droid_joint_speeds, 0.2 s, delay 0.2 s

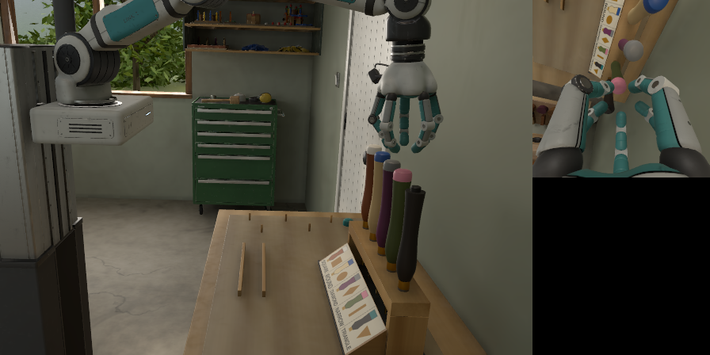R joints 23 56 45 3 74 8, 748 -280 1252, 9 2 -100, 84 -53 7, 46, tips 0 -31 146, 29 -10 146, 19 25 146, -18 25 146, -29 -10 146. Torso joints 909. Base. Camera 469 -1135 1418, 2 96 -27, 100 -1 3

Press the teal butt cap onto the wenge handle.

[0.01, 0.02, -0.02, 0.01, 0.01, -0.01, 0.71, 0.000, 0.000, 0.000, 0.000, 0.000, 0.000, 0.000, 0.000, 0.000, 0.000, 0.000, 0.000, 0.000, 0.000, 0.000, 0.000, 0.000, 0.243, 0.00]
